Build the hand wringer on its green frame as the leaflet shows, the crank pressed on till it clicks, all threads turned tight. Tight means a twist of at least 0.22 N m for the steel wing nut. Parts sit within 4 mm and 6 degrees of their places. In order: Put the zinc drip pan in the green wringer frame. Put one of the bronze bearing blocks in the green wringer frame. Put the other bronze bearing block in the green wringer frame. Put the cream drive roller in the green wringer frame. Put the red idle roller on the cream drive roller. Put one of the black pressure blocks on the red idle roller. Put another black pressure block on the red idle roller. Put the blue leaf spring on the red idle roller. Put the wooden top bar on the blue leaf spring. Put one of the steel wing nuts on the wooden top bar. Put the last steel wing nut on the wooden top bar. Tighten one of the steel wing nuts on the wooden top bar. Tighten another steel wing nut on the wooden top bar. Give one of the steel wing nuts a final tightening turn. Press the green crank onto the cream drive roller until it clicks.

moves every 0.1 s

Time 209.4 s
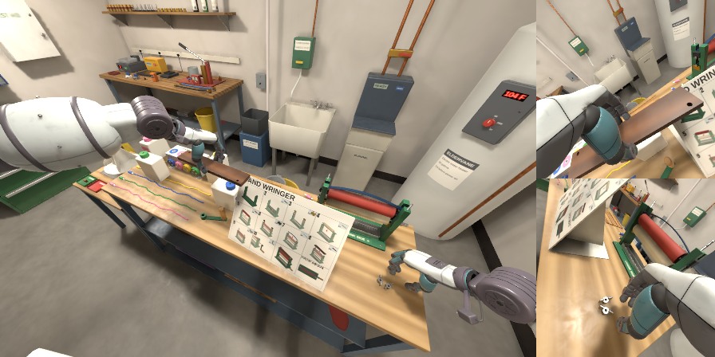C544 R617666304501600500463500593031t521532653i534584655m509584654e666568182 L449606382503600500450501413050t522478653i534408655m509408654e343546287

L552487492e519495532
L552490492e524497535
L552493493500499501500e526499537
L553493494e530498538
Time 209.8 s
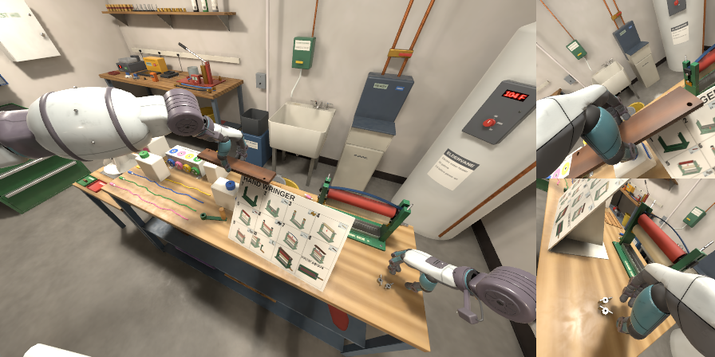C544 R617666304501600500463500593031t521532653i534584655m509584654e666568182 L472602379502600500452501412050t522478653i534408655m509408654e353544302

L554498493500499500500e533500538
L554497494501499500500t502471494e537500538
L554498494e539499537
L554499493500499501500e542500536
